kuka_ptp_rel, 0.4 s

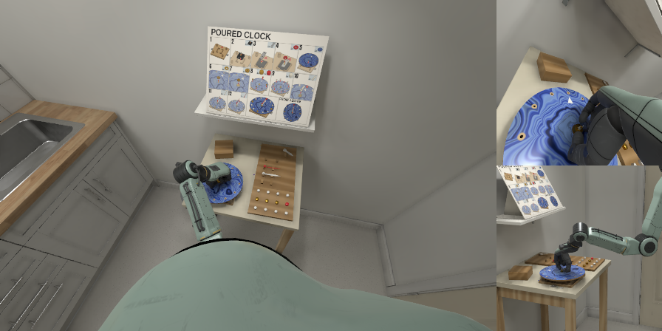R joints -9 14 98 -37 -95 61, 616 -40 44, 1 -5 -100, 47 -88 5, 10, tips 22 35 129, 23 78 131, 8 52 89, -13 49 79. Torso joints 710. Base. Head -17 53. Camera 100 -22 822, 58 -18 -80, -30 -96 0

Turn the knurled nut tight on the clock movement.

PTP_REL {A1 7.38, A2 -6.08, A3 8.14, A4 17.91, A5 14.98, A6 -32.18}
GRIP(10.6)
